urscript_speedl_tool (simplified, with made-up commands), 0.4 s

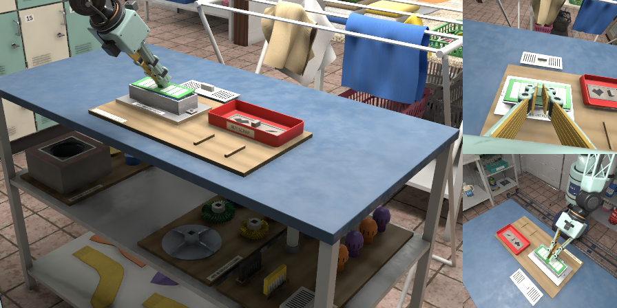R -192 541 1526, 42 78 47, 76 -2 -65, 13. Camera 645, 0 45 89, 100 0 0

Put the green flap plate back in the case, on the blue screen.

speedl(in_tool([-0.020, 0.000, 0.026, 0.03, -0.10, 0.02]), a=5)
rq_move(255)
